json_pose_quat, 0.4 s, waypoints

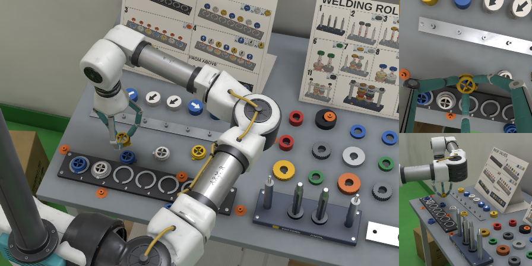R 428 94 72, 1 0 -100, -16 -99 0, 30, tips 0 -20 199, 19 11 199, -19 11 199. Base. Camera -313 -524 1468, 49 26 -83, 41 -91 -4
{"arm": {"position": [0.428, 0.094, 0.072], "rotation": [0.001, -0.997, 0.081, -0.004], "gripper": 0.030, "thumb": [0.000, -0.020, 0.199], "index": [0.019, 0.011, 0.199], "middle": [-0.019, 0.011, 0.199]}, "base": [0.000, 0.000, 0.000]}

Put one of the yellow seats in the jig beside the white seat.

{"arm": {"position": [0.381, 0.070, 0.072], "rotation": [0.000, -0.871, 0.491, 0.000], "gripper": 0.015, "thumb": [0.000, -0.015, 0.198], "index": [0.009, 0.007, 0.196], "middle": [-0.010, 0.007, 0.196]}}
